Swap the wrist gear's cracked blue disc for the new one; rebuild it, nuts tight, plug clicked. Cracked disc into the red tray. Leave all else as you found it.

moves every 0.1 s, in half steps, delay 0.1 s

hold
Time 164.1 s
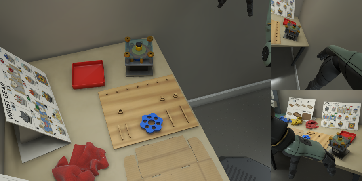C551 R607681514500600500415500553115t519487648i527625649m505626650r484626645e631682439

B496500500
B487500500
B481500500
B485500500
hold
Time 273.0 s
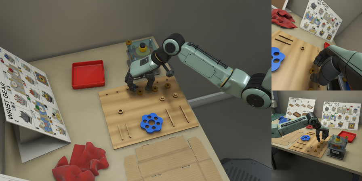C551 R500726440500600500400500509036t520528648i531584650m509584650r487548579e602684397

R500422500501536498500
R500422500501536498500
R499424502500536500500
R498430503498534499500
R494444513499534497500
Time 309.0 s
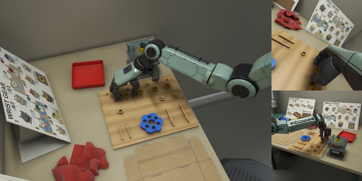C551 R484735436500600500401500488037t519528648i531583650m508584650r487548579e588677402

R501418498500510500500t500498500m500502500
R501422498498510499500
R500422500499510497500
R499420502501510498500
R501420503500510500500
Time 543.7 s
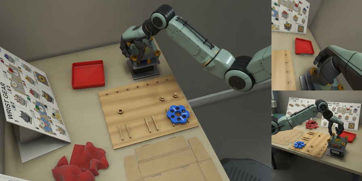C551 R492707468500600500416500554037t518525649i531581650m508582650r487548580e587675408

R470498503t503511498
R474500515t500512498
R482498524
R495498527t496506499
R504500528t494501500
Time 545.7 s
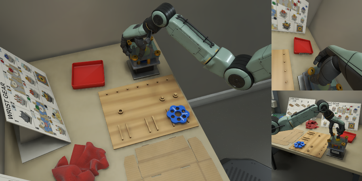C551 R493707471500600500416500554037t519525649i531581650m508582650r487548580e587674410

R488500478t504507500
R483500478t504508499
R493498481t504509499
R505500489t504511499
R514502500
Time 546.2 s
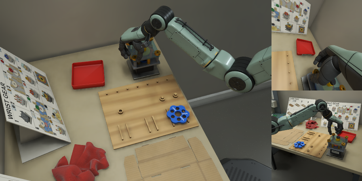C551 R491707466500600500416500554033t521529649i531581650m508582650r487548580e587675407

R518500509500496500500t500505499
R513500510500474500500t498502500
R504502505500452500500t497501500
R499502502500442500500t497500500
R499500502499444502500t498499500
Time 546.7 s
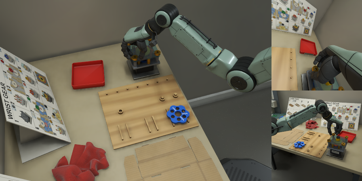C551 R494707466500600500407500537027t522535649i531581650m508582650r487548580e589675410

R501498503499464502500t497498500
hold
Rt498498500
Rt500498500
hold
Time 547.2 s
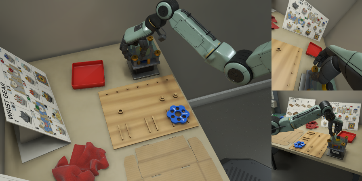C551 R494707467500600500401500511030t519532649i531581650m508582650r487548580e588673414

Rt501499500
Rt501504500i500497500m500497500
Rt500505500i500495500m500496500
Rt500505500m500496500
Rt500499500i500495500m500496500
Rt500499500i500495500m500496500
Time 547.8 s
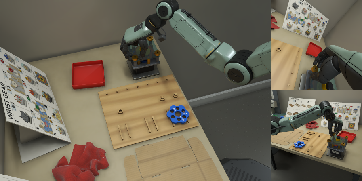C551 R494707467500600500401500511024t519534649i531577650m508578650r487548580e588673414

Ri500499500m500496500
R498500499500514500500i500501500m500496500
R501502498498540499500m500495500
R501500498500556500500t501502500i500499500m501500500
R500500500501560498500t501511498i499494499m500496498r500500499
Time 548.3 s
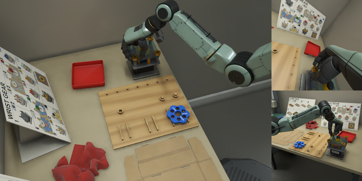C551 R494707467500600499403500525023t519533649i531576650m508574650r487548580e589674412

R501500498501560498500t502521494i498489497m499492496r500500496
R498498499502560501500t503526491i498487495m499487494
R500498500502560501500t504524492r500500496
R500498500501560498500t505524492i498488496m499487494r500500497
R499498502501562498500r500500497
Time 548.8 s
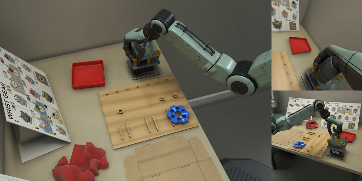C551 R494707467499600499432500573017t517537648i531573649m508573650r487548576e588677404

R499498502501564498500t506522493i498489497m499488495r500501497
R500498500501566498500t508524492i498489496m500487494r500501497
R500498500501566498500r500501497
R502496501501552498500t511524492r500501497
R502496501500526500500m499485494
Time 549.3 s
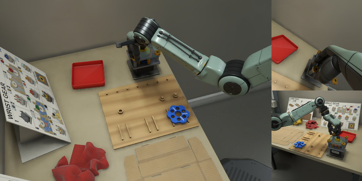C551 R494707467500600500486500599016t512537648i531571649m508574650r487549571e578672402

R498496499t514525492i497489496m499488495r500501498
hold
Ri497487496m499490496r500502499
hold
hold
R496498500500528500500t514525492m500491496
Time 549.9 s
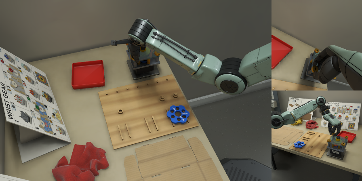C551 R495707467500600500498500600015t514537648i531573650m507570649r487552568e576670402

R496498500500554500500
R494498499500540500500
Rt517525492i497486495
hold
hold
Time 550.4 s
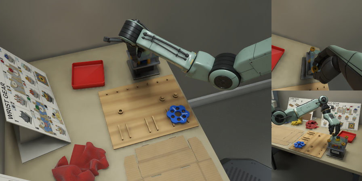C551 R495707467500600500524500597015t512537648i532573650m508570649r487552568e570666403

Rt510513497i498493497m500496498
Rt499500500i499500500m500500501
Rt500499500i500501500m500501500
Rt501499500
Ri500501500m500500499
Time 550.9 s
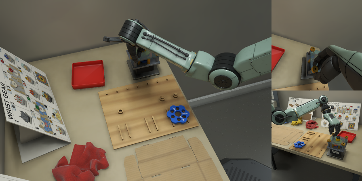C551 R495707467500600500524500597018t510536648i531574650m508572650r487552568e569665403

Rt502499500i500501500m500500499
Rt502496500i500505500m500504500r500500501
Rt505492501i500508500m500511500r500498505
Rt506492501i499509500m500514500r500499506
Rt505496501m501509500r500499506
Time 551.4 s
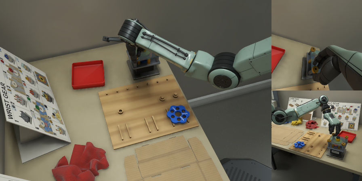C551 R494707467500600500524500597028t513531648i532579650m508577649r487551569e569665403

Rm501502500r500499506
R502500501t502501500r500498505
Rr500498504
hold
hold
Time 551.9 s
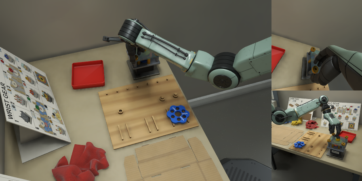C551 R494707467500600500524500597038t519527649i531585650m509585649r487548579e569665403

R500490500r500500501
R500478500
R500452500
R500436500
R500456500
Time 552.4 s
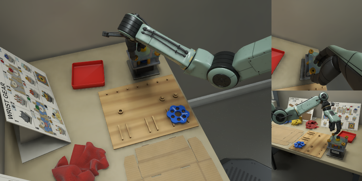C551 R494699467500600500524500597038t519528649i531585650m509585649r487548580e568664404

R500486500
hold
hold
hold
Rt500496501i499506501m499495498
Rt500484502i497519502m498481485
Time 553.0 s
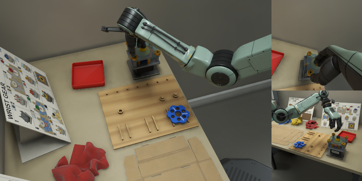C551 R494696467500600500524500597038t519528649i531585650m509585649r487548580e567663404

Rt500470501i493531501m498470463
Rt500466498i493531498m500474453
Rt501475497i493521496m501488463
Rt500487497i495509497m501498478
Rm501500490
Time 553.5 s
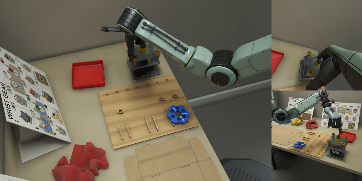C551 R494696467500600500524500597076t519491649i523622650m507552601r487548580e567663404

Rm500500494
R503500495500498500500t500501500i500498500
R521500473500488500500t500505501i500496501m500500499
R541500450500478500500t500508501i500495501
R553500437500474500500t500508501i500497500
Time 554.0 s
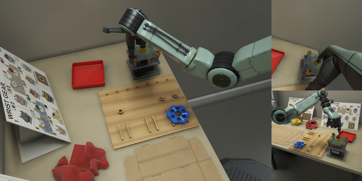C551 R496696464500600500520500598078t520489648i520620650m508552589r487548580e570666402

R559500431500470500500
R561502428500466500500t500503500
R564504424498464499500
R566502421498464499500
R566502421499466497500i500507498
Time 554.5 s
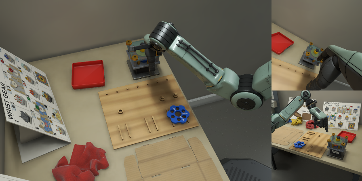C551 R512696445499600500490500599065t520498649i520611652m508552590r487548580e591681391

R567502422499464497500t500508501i500502500m500500499r500500499
R567502422498464499500t500499500i500509498m500500501r500501500
R565504422498464499500i499505498m500500501r500501500
R563510426498464499500t500496499i500502498m500500501r500500501
R555524435498466499500i500498500
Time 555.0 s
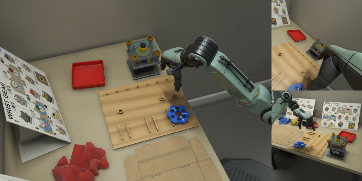C551 R530696423499600501457499590067t520499649i520618651m508552590r487549580e615689381

R537548455498470499500t500508501i500493502m500500499r500499499
R520570475498472499500t500499500i500498500r500500499
R508582491498478499500t500499500
R501580498497482501500
R500574500497484501500r500500501
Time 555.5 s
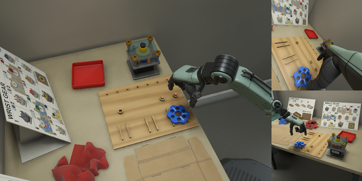C551 R539710413500600501434500575064t520499649i520613651m508552589r487548579e638690376

R500560500499486502500t500499500
R500538500502490501500
R500520500
R500508500
hold
